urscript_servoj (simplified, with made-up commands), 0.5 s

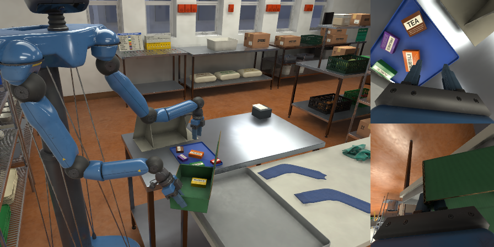R joints -29 14 84 -8 -63 15, 587 34 88, 55 16 -82, -27 96 1, 13. L joints 52 26 75 0 -102 -56, 396 618 106, 0 -1 -100, 7 100 -1, 51. Torso joints 828. Base. Camera 1000 -836 927, -39 82 -42, 90 43 2
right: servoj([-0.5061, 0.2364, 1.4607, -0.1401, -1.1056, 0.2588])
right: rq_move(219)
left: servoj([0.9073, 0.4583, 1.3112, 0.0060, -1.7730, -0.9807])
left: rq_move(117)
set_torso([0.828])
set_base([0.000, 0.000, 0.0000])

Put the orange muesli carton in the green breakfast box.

right: servoj([-0.5059, 0.2350, 1.4630, -0.1372, -1.1033, 0.2600])
right: rq_move(235)
left: servoj([0.9314, 0.4765, 1.2427, 0.0018, -1.7156, -1.0201])
